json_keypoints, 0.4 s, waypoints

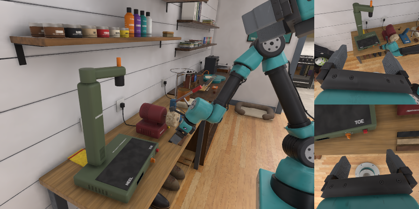R 555 -78 154, 49 7 -87, 14 -99 0, 94. L 305 188 644, 87 -16 -47, -27 -95 -17, 94. Camera 303 649 628, 42 -82 -38, -88 -47 4
{"right": {"points": [496.1, -86.5, 258.1, 546.5, -21.9, 153.6, 563.1, -134.7, 154.0]}, "left": {"points": [200.6, 207.0, 700.0, 289.4, 133.4, 634.1, 320.0, 241.6, 653.2]}}

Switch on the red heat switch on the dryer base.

{"done": true}
